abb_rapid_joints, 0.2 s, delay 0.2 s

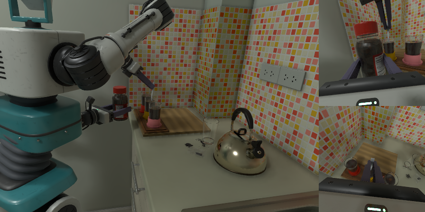R joints 122 12 -121 105 -107 85 123, 554 -129 200, 63 -39 -67, -52 -85 0, 9. L joints 14 16 -72 110 112 66 80, 467 -21 87, 99 -16 0, -16 -99 0, 74. Torso joints 389. Base. Camera -332 -654 437, 84 45 -32, 48 -87 5
T_ROB_R: MoveAbsJ [121.6,11.7,-120.9,105.0,-107.3,84.7,122.9], vmax, fine, tool0;
T_ROB_R: g_MoveTo 8.7;
T_ROB_L: MoveAbsJ [13.5,15.9,-71.9,110.5,112.1,65.7,80.1], vmax, fine, tool0;
T_ROB_L: g_MoveTo 74.0;
Set_torso [388.6];
Set_base [0.0,0.0,0.0];

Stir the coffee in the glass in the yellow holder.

T_ROB_R: MoveAbsJ [122.2,10.8,-119.6,107.5,-106.4,86.6,125.5], vmax, fine, tool0;
T_ROB_R: g_MoveTo 0.0;
T_ROB_L: MoveAbsJ [13.5,15.9,-71.9,110.5,112.1,65.7,80.0], vmax, fine, tool0;
T_ROB_L: g_MoveTo 64.2;
Set_base [0.2,0.0,0.0];
